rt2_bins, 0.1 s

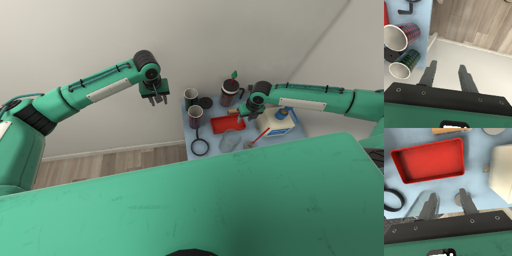R 449 -356 147, 0 0 -100, 0 -100 0, 47. L 551 53 267, 6 0 -100, 0 100 0, 45. Base. Camera 118 -15 802, 45 -9 -89, -19 -98 0

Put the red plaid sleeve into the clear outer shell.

0 136 144 132 128 128 128 172 114 130 125 128 117 128 166 128 128 128
